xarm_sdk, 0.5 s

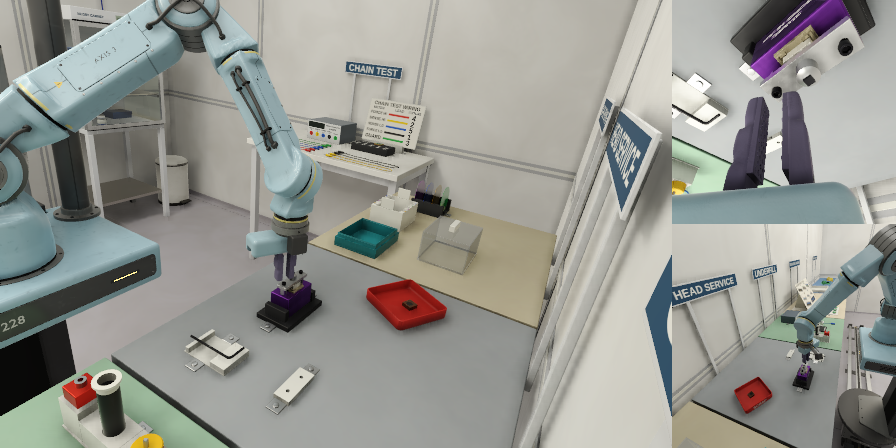R 432 304 104, 0 0 -100, 46 89 0, 12. Camera 824 -240 498, -44 81 -39, 85 51 10
arm.set_servo_cartesian([432.4, 304.1, 104.3, -179.9, 0.1, 152.7])
arm.set_gripper_position(144)

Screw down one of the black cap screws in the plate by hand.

arm.set_servo_cartesian([426.7, 303.1, 104.0, -180.0, 0.1, 219.8])
